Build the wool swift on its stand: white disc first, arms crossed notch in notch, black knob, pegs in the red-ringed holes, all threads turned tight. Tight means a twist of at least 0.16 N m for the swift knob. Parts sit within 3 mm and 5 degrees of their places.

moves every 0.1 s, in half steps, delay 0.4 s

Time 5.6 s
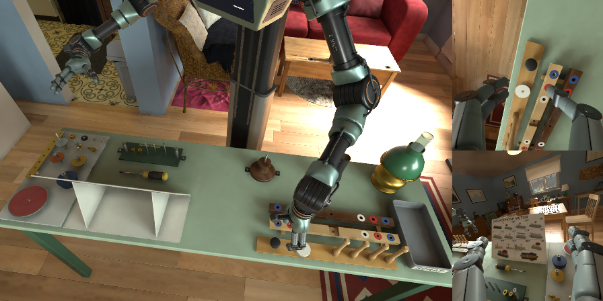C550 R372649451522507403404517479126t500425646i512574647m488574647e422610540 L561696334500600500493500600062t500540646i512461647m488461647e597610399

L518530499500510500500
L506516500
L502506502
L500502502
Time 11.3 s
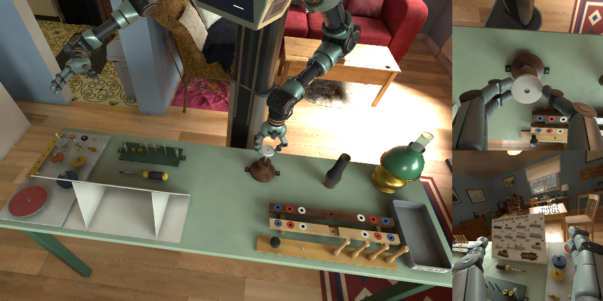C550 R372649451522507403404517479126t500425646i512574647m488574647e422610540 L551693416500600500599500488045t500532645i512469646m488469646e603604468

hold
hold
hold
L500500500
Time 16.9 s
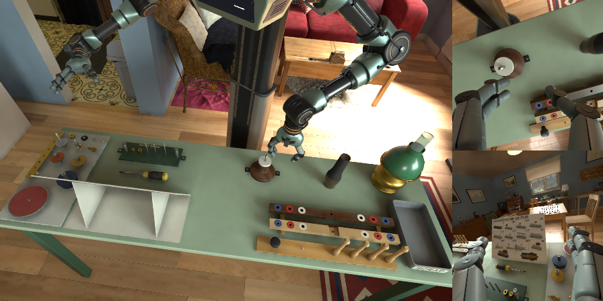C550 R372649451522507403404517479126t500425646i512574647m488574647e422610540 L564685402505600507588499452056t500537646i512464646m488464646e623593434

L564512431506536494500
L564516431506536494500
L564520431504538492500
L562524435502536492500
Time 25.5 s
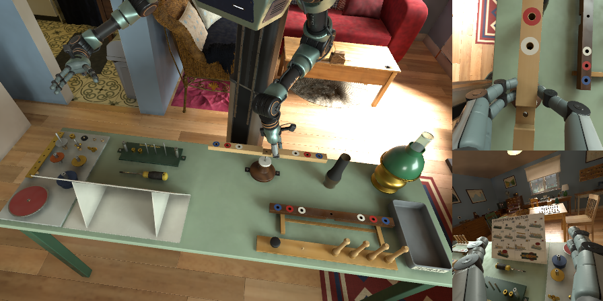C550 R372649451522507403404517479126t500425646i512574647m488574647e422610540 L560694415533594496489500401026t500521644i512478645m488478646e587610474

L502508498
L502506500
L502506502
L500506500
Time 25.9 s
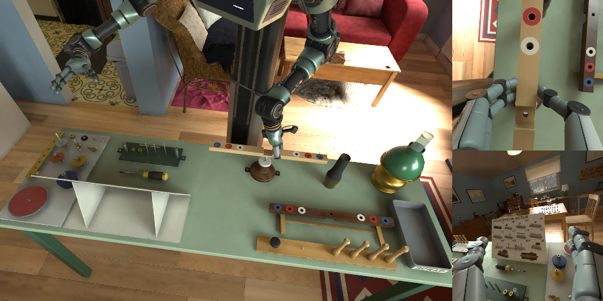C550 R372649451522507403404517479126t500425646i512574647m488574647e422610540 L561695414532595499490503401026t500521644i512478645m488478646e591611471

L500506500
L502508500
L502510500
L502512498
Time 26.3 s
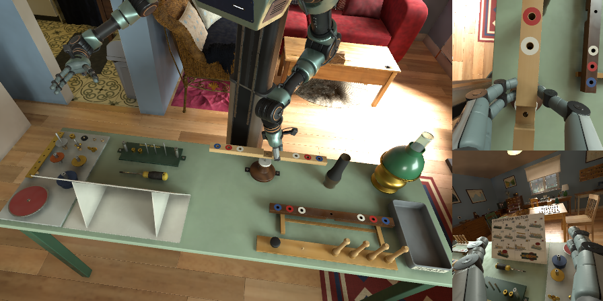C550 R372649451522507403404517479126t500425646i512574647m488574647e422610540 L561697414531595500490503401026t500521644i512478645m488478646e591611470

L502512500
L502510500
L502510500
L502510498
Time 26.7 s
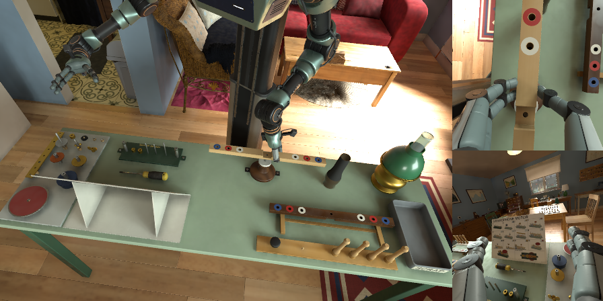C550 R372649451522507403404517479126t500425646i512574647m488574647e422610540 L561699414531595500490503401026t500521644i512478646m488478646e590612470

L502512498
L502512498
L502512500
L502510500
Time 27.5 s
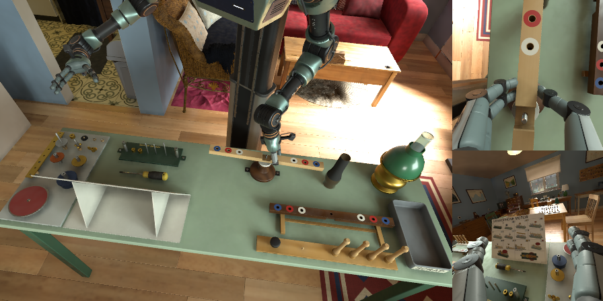C550 R372649451522507403404517479126t500425646i512574647m488574647e422610540 L561704414531595500490503401026t500521644i512478646m488478646e589613468

Lt500478491i500518494m500520493
Lt500490497i500508498m500509498
Lt500501500i500499500m500499500
Lt500502500i500498500m500498500
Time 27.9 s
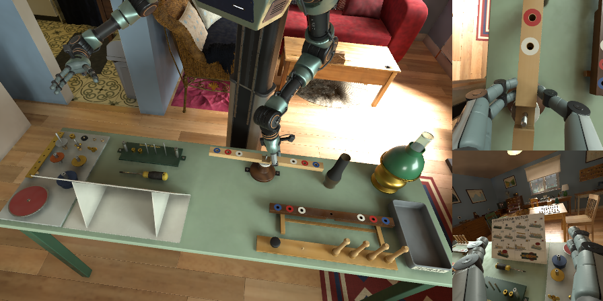C550 R372649451522507403404517479126t500425646i512574647m488574647e422610540 L561705414531595500490503401026t500521644i512478646m488478646e588614468

Lt500503500i500497500m500498500
Lt500503500i500497500m500497500
Lt500506500i500495500m500495499
Lt500505501m500496500
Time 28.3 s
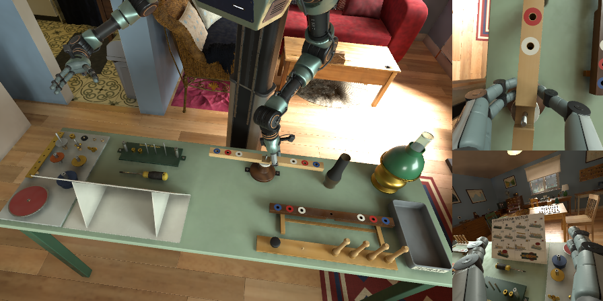C550 R372649451522507403404517479126t500425646i512574647m488574647e422610540 L561705414531595499490503401029t500522644i512476646m488476647e588614468

Lt500504501m500497500
Lt500503501i500499501
hold
L502492500
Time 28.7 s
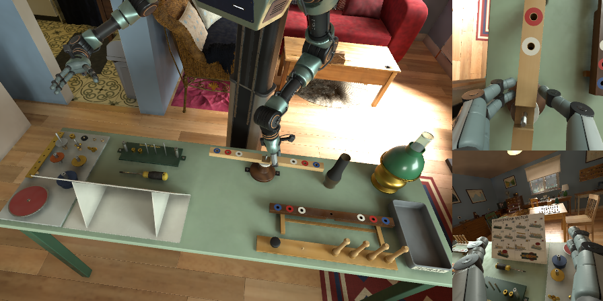C550 R372649451522507403404517479126t500425646i512574647m488574647e422610540 L561705414531595499490503401038t500527644i512472646m488472647e588614468

L502482500
L510464497
L519448489500500498500
L541452476
L566468460500500498500
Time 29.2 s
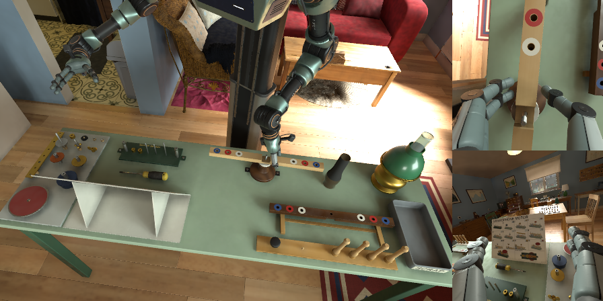C550 R372649451522507403404517479126t500425646i512574647m488574647e422610540 L561704414531595500490503401043t500531645i512470647m488470647e589613468

L583486448498500498500
L587496443498500498500
L589502445
L587504447500500498500
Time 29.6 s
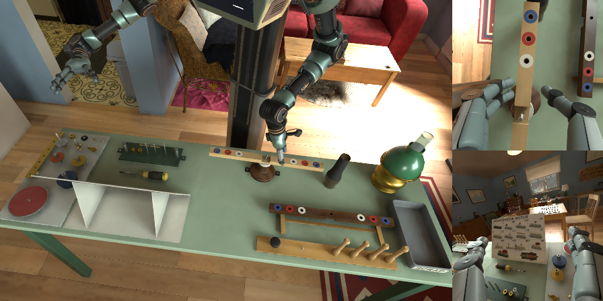C550 R371650451522507403404517479126t500425646i512574647m488574647e422610540 L566695411532595499490503401043t500531645i512470647m488470647e596610466

L583506448500500496500
L585508449
L573508454498500498500
L558508463
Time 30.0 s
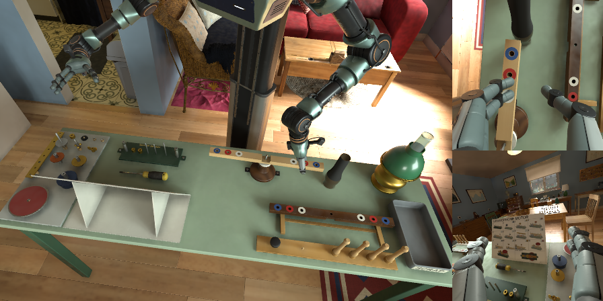C550 R372649451522507403404517479126t500425646i512574647m488574647e422610540 L584695400533594499490502401043t500531645i512470647m488470647e617600444

L535504480498500498500
L516500493
hold
hold
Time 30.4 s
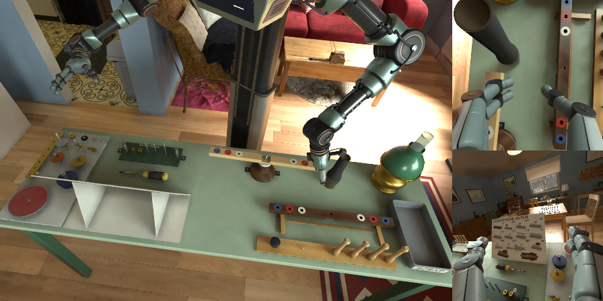C550 R372649451522507403404517479126t500425646i512574647m488574647e422610540 L600696390535594498490502401043t500531645i512470647m488470647e626588426

hold
B504495500
B512484500
B521470500
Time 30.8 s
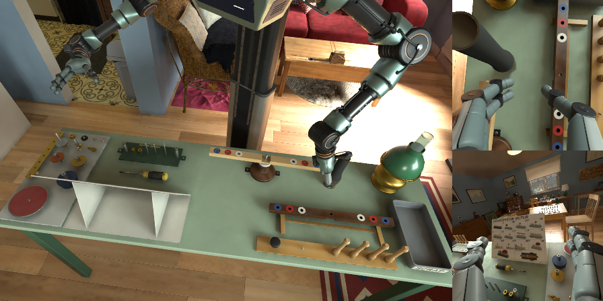C550 R372649451522507403404517479126t500425646i512574647m488574647e422610540 L603697388536593498490501401043t500531645i512470647m488470647e627586422

B527461500
B529460500
B524468500
B515480500
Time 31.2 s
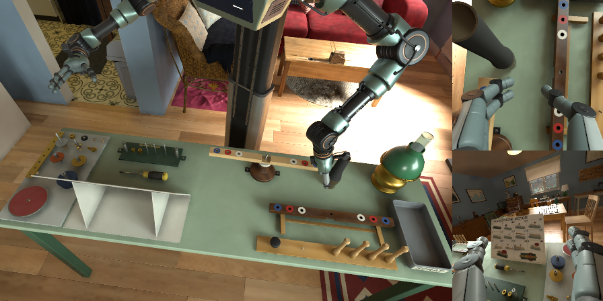C550 R369648451522507403403516480126t500425646i512574647m488574647e419610540 L600698388535594498490501401043t500531645i512470647m488470647e624586423

hold
hold
hold
hold
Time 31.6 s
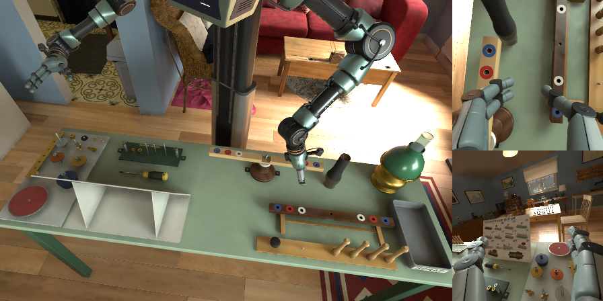C550 R346651453522507403404518479126t500425646i512574647m488574647e401610541 L578696390537593497490501401043t500531645i512470647m488470647e606586424

hold
hold
hold
hold
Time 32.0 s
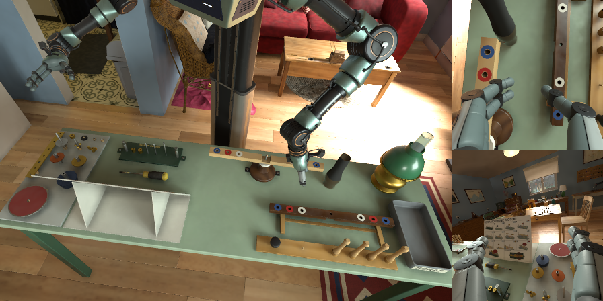C550 R351648453522507403404516479126t500425646i512574647m488574647e399609542 L582697389536593498490501401043t500531645i512470647m488470647e604586424

hold
hold
L504500500
L512500493
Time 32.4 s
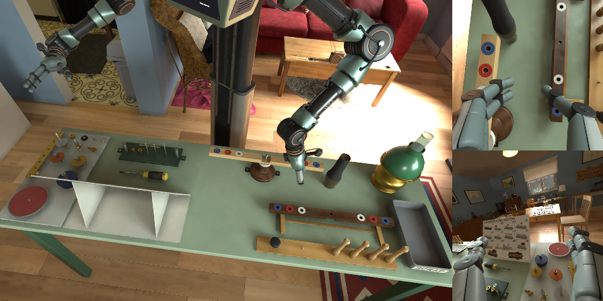C550 R347650453522507403404517479126t500425646i512574647m488574647e399610542 L579696389536593498490501401043t500531645i512470647m488470647e604586424

L527500481
L550504467498500498500
L569506456
L583510446500502498500
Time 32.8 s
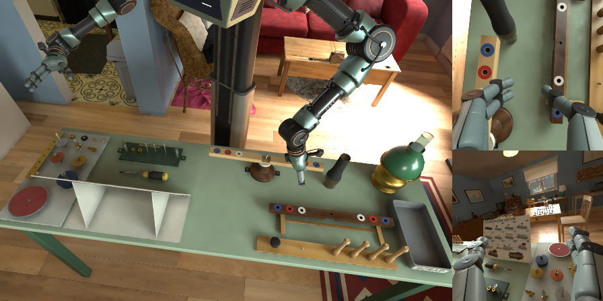C550 R349649453522507403404517479126t500425646i512574647m488574647e399610542 L580697389536593498490501401043t500531645i512470647m488470647e604586424

L589512443500502498500
L591516439498502498500
L591518439498500496500
L587524441498500496500
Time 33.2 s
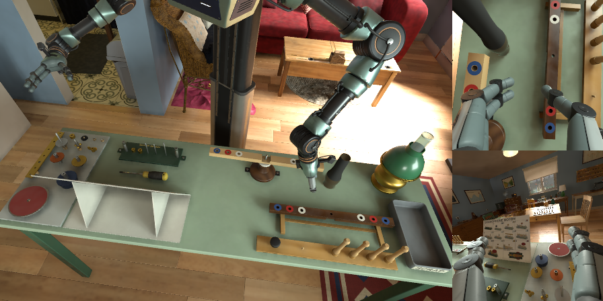C550 R348649453522507403404517479126t500425646i512574647m488574647e399610542 L591698382537593497490501401043t500531645i512470647m488470647e605581418

L581530446
L564538459498502498500
L541538476
L519530491
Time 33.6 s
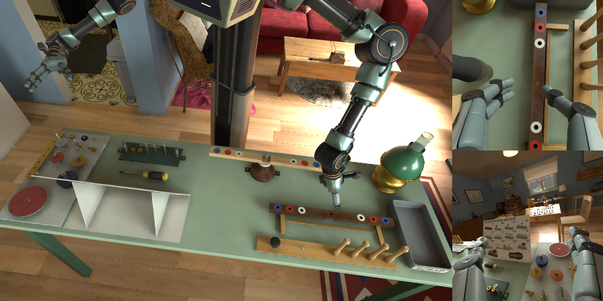C550 R348649453522507403404517479126t500425646i512574647m488574647e399610542 L609702369539592497489501401043t500531645i512470647m488470647e604581412

L506518498
hold
L500502502
hold
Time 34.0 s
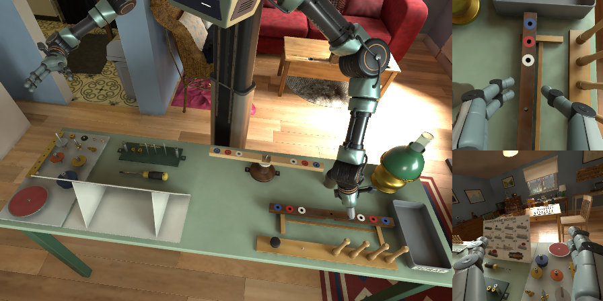C550 R349649452522507403404517479126t500425646i512574647m488574647e399610542 L621709362540592496489501401043t500531645i512470647m488470647e598592413

hold
L500508502
L498524506
L498538506
L498544504
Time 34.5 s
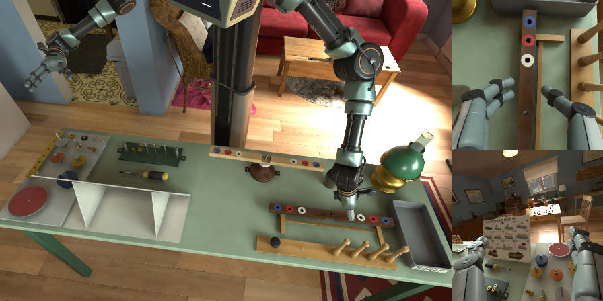C550 R348649453522507403404517479126t500425646i512574647m488574647e399610542 L621711362540592496488500401043t500531645i512470647m488470647e596595413

L498540502
L498528502
L502514502
L502504502
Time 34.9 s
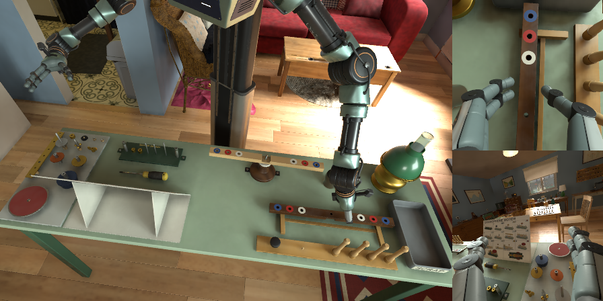C550 R348649453522507403404517479126t500425646i512574647m488574647e399610542 L621715362540592496488500401043t500531645i512470647m488470647e592600414

hold
hold
Lt500492500i500509500m500509500
Lt500497499i500503499m500502499
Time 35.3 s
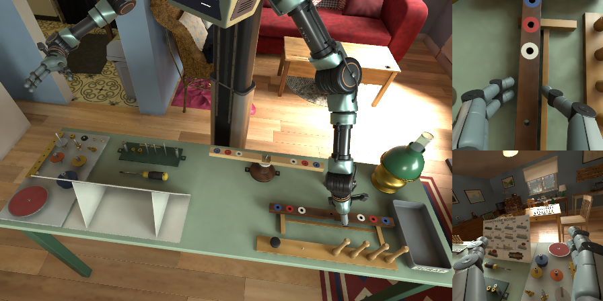C550 R348649452522507403404517479126t500425646i512574647m488574647e399610542 L621722362540592496488500401043t500531645i512470647m488470647e586606413

Lt500488497i500510498m500510498
Lt500496500i500505500m500505500
Lt500502501m500504501
Lt500496499i500504499m500503499
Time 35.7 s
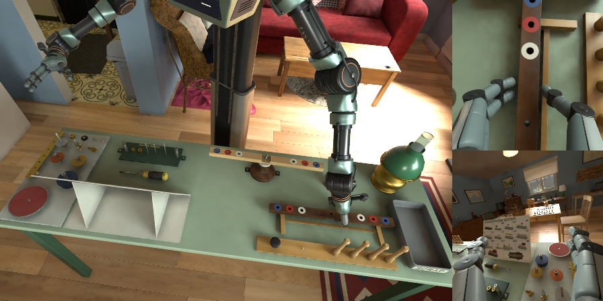C550 R348649453522507403404517479126t500425646i512574647m488574647e399610542 L621722363540591496488500401036t500527645i512474647m488474647e586606413

Lt500484495i500512496m500511496
Lt500474489i500519492m500518493
L500496500t500474488i500520492m500519493
L500490500t500473488i500522492m500521493
L502478500
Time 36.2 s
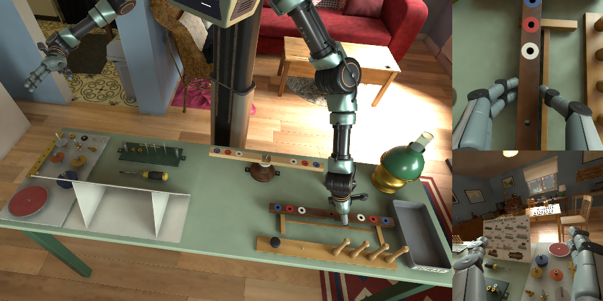C550 R348649453522507403404517479126t500425646i512574647m488574647e399610542 L621722363540591496488500401028t500524645i512479646m488479646e586606413

L502462500498500500500
L492446500498494500500m500521492
L472436494500482500500
L447436489500474502500
L423440484500470502500
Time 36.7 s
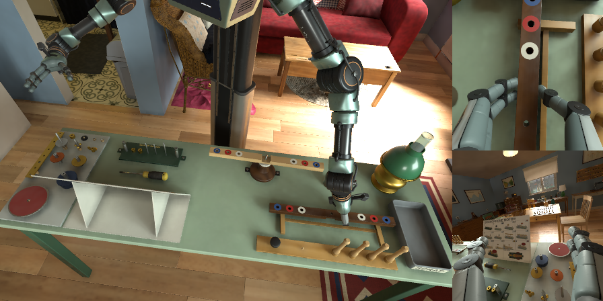C550 R348649452522507403404517479126t500425646i512574647m488574647e399610542 L621720362540591496488500401026t500522644i512479646m488479646e588605414

L409450485502468502500
L399454484502466502500
L400458491500468502500
L396460494500468502500
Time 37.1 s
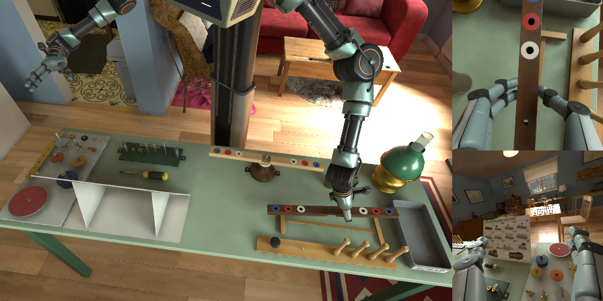C550 R349649453522507403404517479126t500425646i512574647m488574647e399610542 L616709361541591499499499400026t500522644i512479646m488479647e596594412

L396462504500466502500
L399464512500466502500
L403466523500464502500
L406466531500462502500
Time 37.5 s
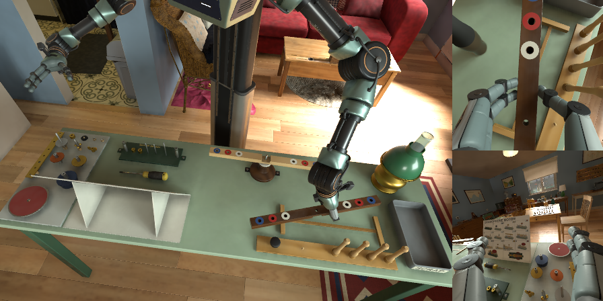C550 R348649452522507403404517480126t500425646i512574647m488574647e399610542 L596699358539592508521500402026t500522644i512479646m488479647e596592407

L415470543500462502500
L423472554498462502500
L434476568498462502500
L446478579500462502500
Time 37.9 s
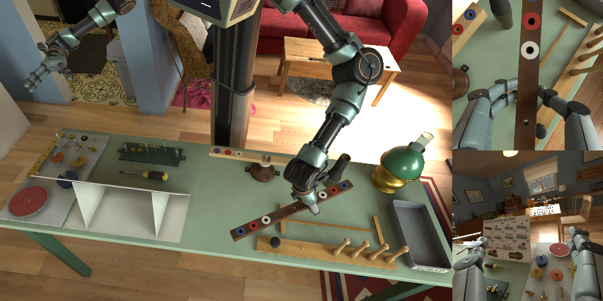C550 R348649452522507403404517479126t500425646i512574647m488574647e399610542 L575692360535592517544500410026t500522644i512479646m488479647e592596406

L459482588500462502500
L469484596500462502500
L480488603500462502500
L488492606500464502500
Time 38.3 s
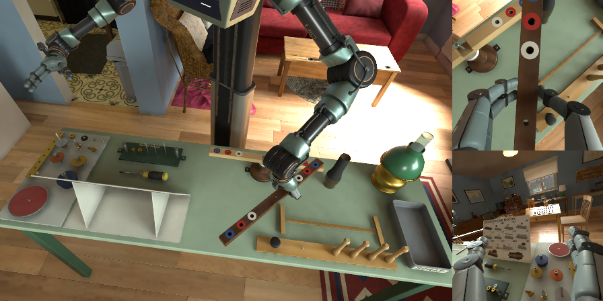C550 R348649452522507403404517479126t500425646i512574647m488574647e399610542 L558687371529592525567499425026t500522644i512479646m488479647e591598408

L496496610498464502500
L504500610498466502500
L510508611500466502500
L514518609500464502500
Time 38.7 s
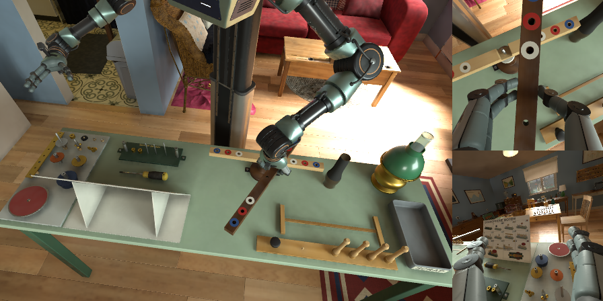C550 R348649453522507403404517479126t500425646i512574647m488574647e399610542 L551684390521593531584499445026t500522644i512479646m488479647e596594413

L515526589500466502500
L512534565500472500500
L508536534498480500500
L503534514
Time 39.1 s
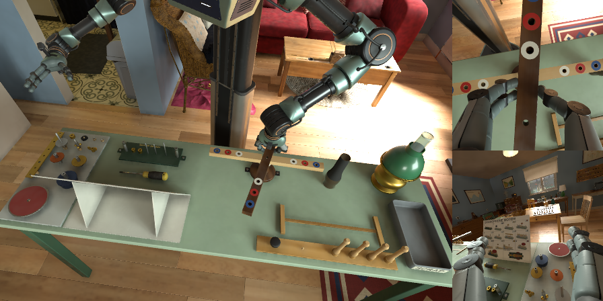C550 R348649453522507403404517479126t500425646i512574647m488574647e399610542 L551684412512593534595500468026t500522644i512479646m488479647e603586422

L502526502
L500516498
L500506498
hold
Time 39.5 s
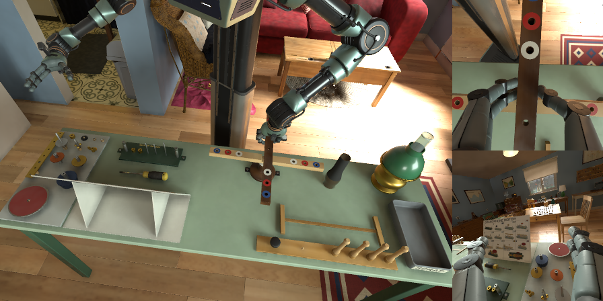C550 R349649453522507403404517479126t500425646i512574647m488574647e399610542 L553691427505593536599500488026t500522644i512479646m488479647e604587437

hold
hold
L500500500498500502500
L498504502496502506500
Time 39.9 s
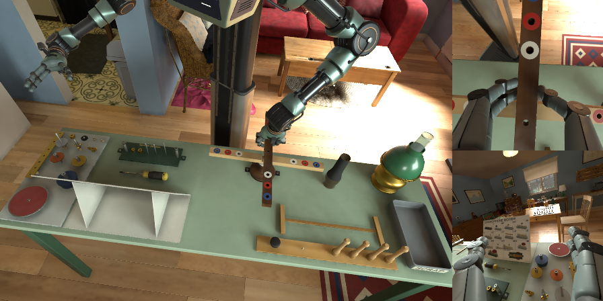C550 R348649453522507403404517479126t500425646i512574647m488574647e399610542 L553695427504593536599500488026t500522644i512479646m488479647e601590441

L500506502496502506500
L500508502
L500510500
L500510500
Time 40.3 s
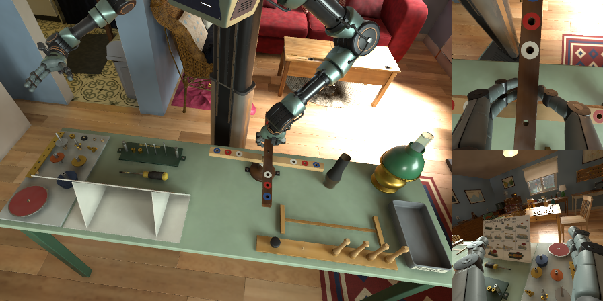C550 R348649453522507403404517479126t500425646i512574647m488574647e399610542 L553695427504593535599500488026t500522644i512479646m488479647e602590441

L502510502
L500508500
L500506500
L500504500
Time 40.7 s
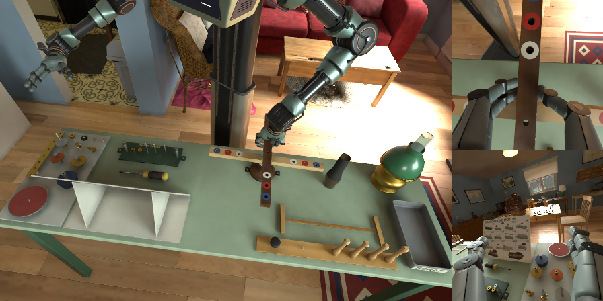C550 R348649453522507403404517479126t500425646i512574647m488574647e399610542 L552697427502594534599502488026t500522644i512479646m488479647e601591442

L502506500
L502508500
L500510500
L500510500
